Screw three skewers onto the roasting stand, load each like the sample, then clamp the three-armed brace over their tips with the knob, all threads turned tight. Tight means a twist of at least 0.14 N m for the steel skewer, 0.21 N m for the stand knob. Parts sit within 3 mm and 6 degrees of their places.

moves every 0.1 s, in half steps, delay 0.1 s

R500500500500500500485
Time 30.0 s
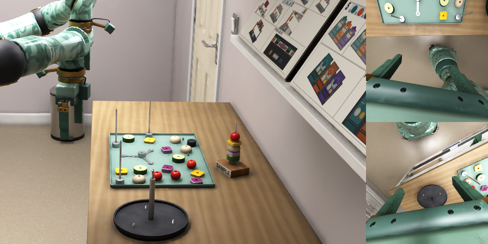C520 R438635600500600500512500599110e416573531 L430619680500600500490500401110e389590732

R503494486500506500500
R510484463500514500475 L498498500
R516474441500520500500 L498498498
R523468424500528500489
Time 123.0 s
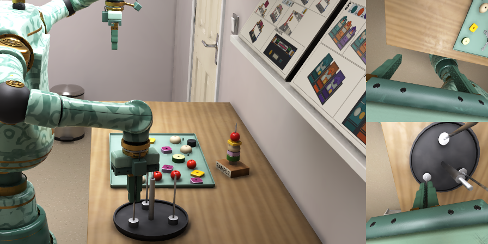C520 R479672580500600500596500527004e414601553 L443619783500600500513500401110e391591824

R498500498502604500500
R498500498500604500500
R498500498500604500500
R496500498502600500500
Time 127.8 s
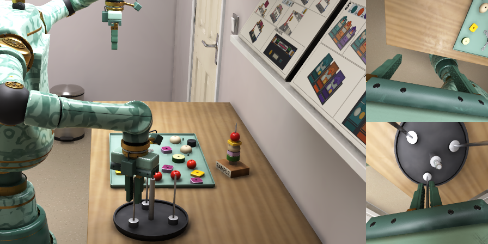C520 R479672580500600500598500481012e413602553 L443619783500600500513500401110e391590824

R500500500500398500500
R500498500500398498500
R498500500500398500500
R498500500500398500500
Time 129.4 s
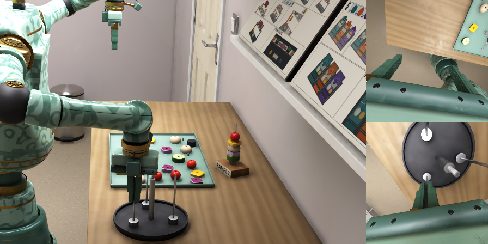C520 R479672580500600500599500486004e414602553 L443619783500600500513500401110e391590824

R498500500500602500500
R498500500500602500500
R496500500502602500500
R496500500502602500500
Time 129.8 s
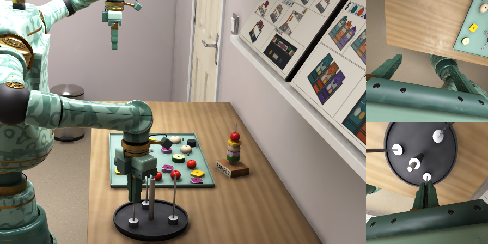C520 R479672580500600500560500420004e414602553 L443619783500600500513500401110e391590824

R496500500500602500500
R496500500500602502500
R496500500502602502500e500496498
R496500500502604502500
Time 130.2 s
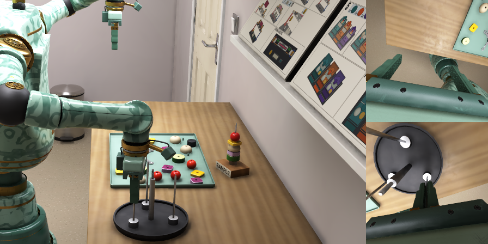C520 R479672579500600500486500401004e413602553 L443619783500600500513500401110e391590824

R496500502502602502500
R496500502502602502500
R496500502502600502500
R496500502502602500500
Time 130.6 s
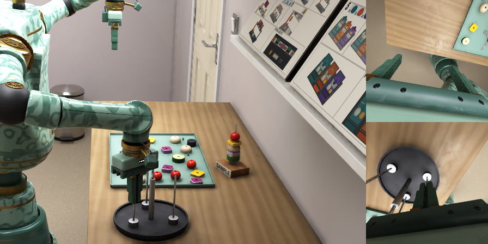C520 R479672579500600499420500440004e413602553 L443619783500600500513500401110e391590824

R496500502502602500500
R496500502502604500500
R498500502502602500500
R498500502502602500500
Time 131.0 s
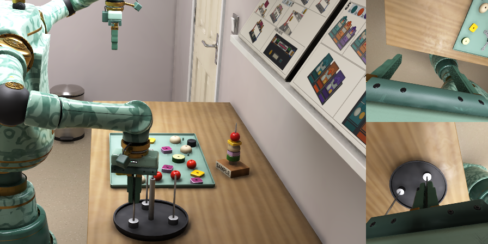C520 R479672579500600499401500515004e413602553 L443619783500600500513500401110e391590824

R498500502502602500500
R498500502502602500500
R498500502502596500500
R498500502502558500500e500494498
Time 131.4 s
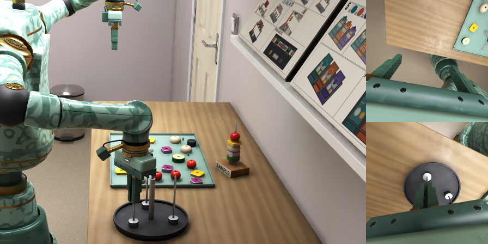C520 R479672579500600499441500581004e413603553 L443619783500600500513500401110e391590824

R498500502502518500500
hold
hold
R500498500500500500500
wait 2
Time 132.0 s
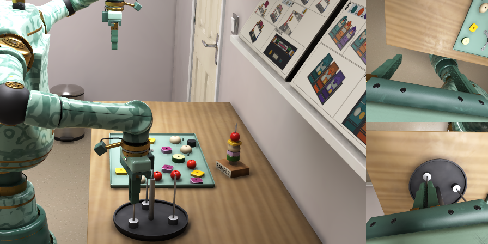C520 R479672579500600500464500593004e414602553 L443619783500600500513500401110e391590824

hold
R498500500502456500514
R498500502502412500508
R498500502500398498500
R500500500500398498500
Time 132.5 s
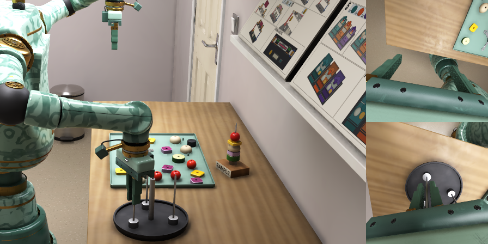C520 R479672580499600500436500577012e413602553 L443619783500600500513500401110e391590824

R500500498500398500500
R500500500500398500500
R500498500500398500500
R500498500500396498500
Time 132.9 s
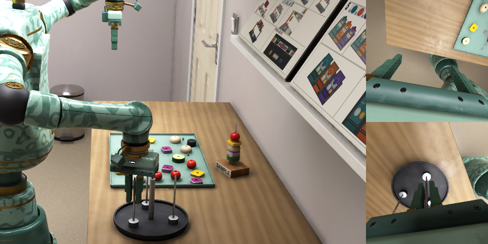C520 R479672580500600500400500509012e413602553 L443619783500600500513500401110e391590824

R500500500500398498500
R498500500500398500500
R498500500500398500500
R500500500500398500500
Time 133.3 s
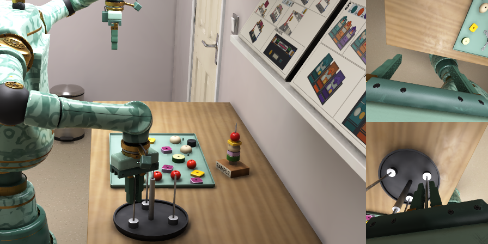C520 R479672580500600500423500436012e413602553 L443619783500600500513500401110e391590824

R500498500500400498500
R500498500500400498500
R498500500500398500500
R500500500500398500500
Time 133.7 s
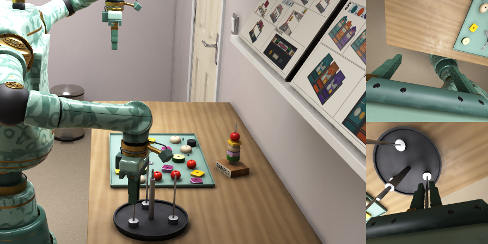C520 R479672580500600500491500400012e413602553 L443619783500600500513500401110e391590824

R500498500500398498500
R500498500500398498500
R498498500500398500500
R500500500500398500500
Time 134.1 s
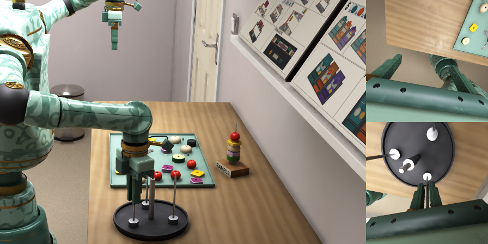C520 R479672580500600500564500423012e413602553 L443619783500600500513500401110e391590824

R500500500500398500500
R500498500500400500500
R500498500500400498500
R498500500500398498500e500494498
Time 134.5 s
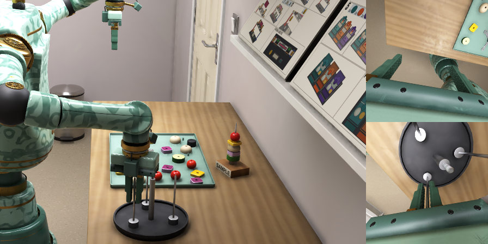C520 R479672580500600500600500501012e413602553 L443619783500600500513500401110e391590824

R498500500500398500500
R500498500500398500500
R500500500500398500500
R500500500500406500500
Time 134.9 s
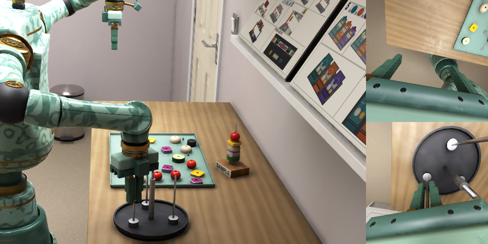C520 R479672580500600500577500564012e413602553 L443619783500600500513500401110e391590824

R498500500500440500500
R498498500500484500487
R500498500500538500500
R500498500500582500500
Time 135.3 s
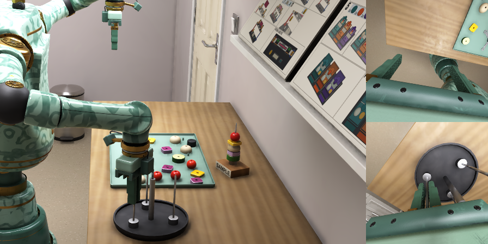C520 R479672580500600500541500591005e413602553 L443619783500600500513500401110e391590824

R500498500500598500500
R500498498500602500500
R498498498500604500500
R498498498500602500500
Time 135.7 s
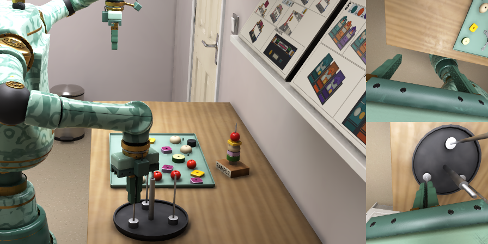C520 R479672580500600500590500544004e414602553 L443619783500600500513500401110e391590824

R498500498500602500500
R498500498500604500500
R498500498500602500500
R498498498502602500500
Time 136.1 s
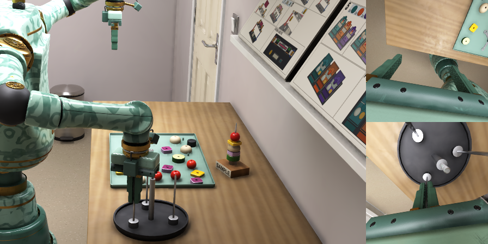C520 R479672580500600500594500467004e414602553 L443619783500600500514500401110e391590824

R496500498502602500500e500494498
R496500498500602500500
R496498500500602500500
R496498500500602500500
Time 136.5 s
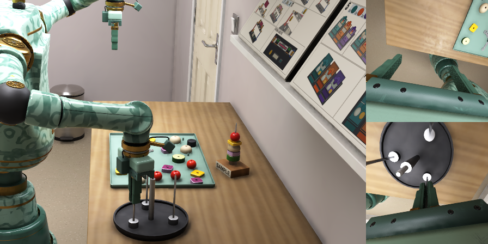C520 R479672580500600500543500410004e414602553 L443619783500600500513500401110e391590824

R496500500502604502500
R496500500502602502500
R494500500502600500500
R496500500502602502500
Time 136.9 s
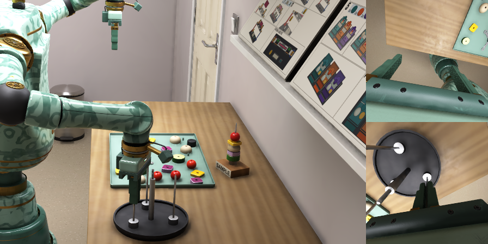C520 R479672579500600500466500406004e414602553 L443619783500600500513500401110e391590824

R496500502502602502500
R496500502502602500500
R496500502502602502500
R496500502502602502500
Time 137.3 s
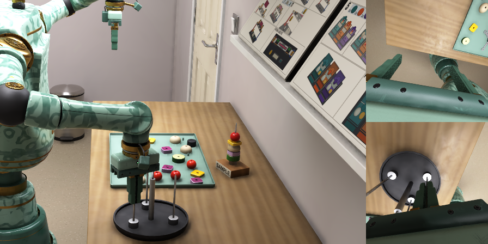C520 R479672579500600499406500466004e413603553 L443619783500600500513500401110e391590824

R496500502502602500500
R496500502502602500500
R498500502502602500500
R498500502502602500500
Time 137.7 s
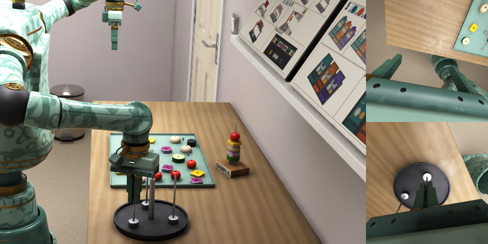C520 R479672579500600499406500534004e413603553 L443619783500600500513500401110e391590824

R498500502502602500500e500496498
R498500502502594500500
R500500502502558500500
R500500502502520500500
